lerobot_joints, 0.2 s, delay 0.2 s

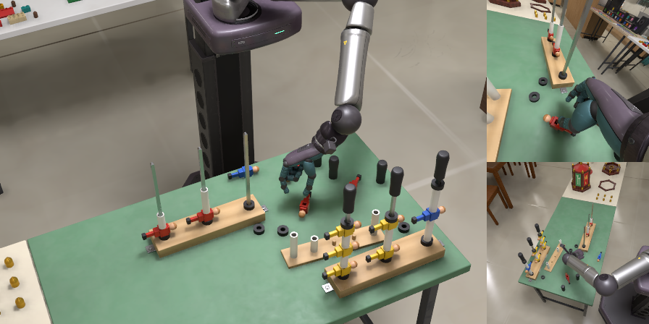R joints -46 89 -58 83 35 53 127, 547 -57 69, 26 -19 -95, -59 -80 0, 22, tips 15 21 125, 15 72 125, 7 43 74, -10 41 66, -21 39 59. Torso joints 805. Base. Camera 1781 -709 1464, -68 28 -68, 41 91 -4
{"j1.pos": -45.8, "j2.pos": 88.9, "j3.pos": -57.7, "j4.pos": 82.8, "j5.pos": 34.7, "j6.pos": 52.9, "j7.pos": 127.0, "grip.pos": 22, "thumb_x.pos": 14.7, "thumb_y.pos": 21.1, "thumb_z.pos": 124.6, "index_x.pos": 15.4, "index_y.pos": 72.1, "index_z.pos": 125.3, "middle_x.pos": 6.6, "middle_y.pos": 43.2, "middle_z.pos": 74.0, "ring_x.pos": -9.6, "ring_y.pos": 40.7, "ring_z.pos": 65.6, "little_x.pos": -21.1, "little_y.pos": 39.4, "little_z.pos": 59.4, "t1.pos": 804.6, "forward.pos": 0.0, "left.pos": 0.0, "turn_left.pos": 0.0}

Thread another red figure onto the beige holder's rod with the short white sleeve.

{"j1.pos": -43.0, "j2.pos": 91.8, "j3.pos": -58.2, "j4.pos": 71.3, "j5.pos": 34.7, "j6.pos": 63.3, "j7.pos": 135.3, "grip.pos": 23, "thumb_x.pos": 14.9, "thumb_y.pos": 20.9, "thumb_z.pos": 124.6, "index_x.pos": 15.4, "index_y.pos": 72.1, "index_z.pos": 125.3, "middle_x.pos": 6.6, "middle_y.pos": 43.2, "middle_z.pos": 74.1, "ring_x.pos": -9.6, "ring_y.pos": 40.7, "ring_z.pos": 65.7, "little_x.pos": -20.9, "little_y.pos": 39.4, "little_z.pos": 59.5, "t1.pos": 804.7, "forward.pos": 0.2, "left.pos": -0.1, "turn_left.pos": 0.0}
